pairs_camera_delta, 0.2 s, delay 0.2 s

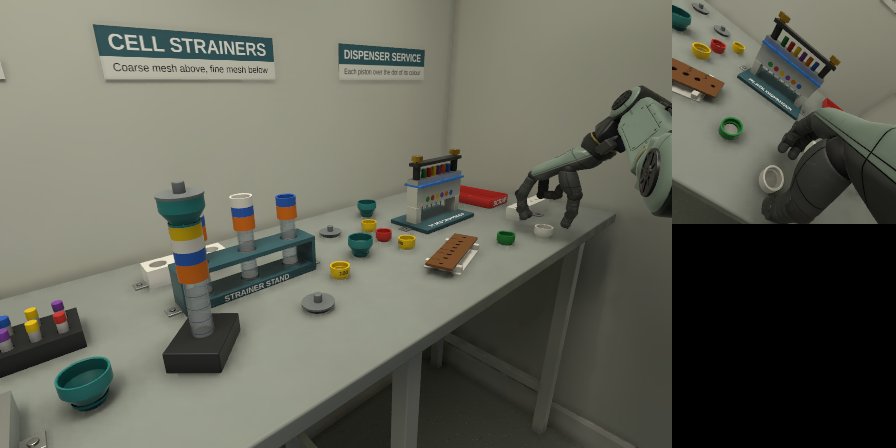R 475 -18 841, 2 95 33, -61 -24 75, 67, tips 19 13 149, 31 98 150, 9 99 150, -13 48 80. Base. Camera 320, -3 -94 -33

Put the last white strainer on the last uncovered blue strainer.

position x=+0 y=+7 z=+1 rotation rx=+0.0 ry=+0.1 rz=-0.2 grip=-8 thumb thumb_x=+0 thumb_y=+6 thumb_z=+0 index index_x=+0 index_y=-5 index_z=+0 middle middle_x=+0 middle_y=-5 middle_z=+0 ring ring_x=+0 ring_y=+0 ring_z=+0 | base forward=+0 left=+0 turn_left=+0.0
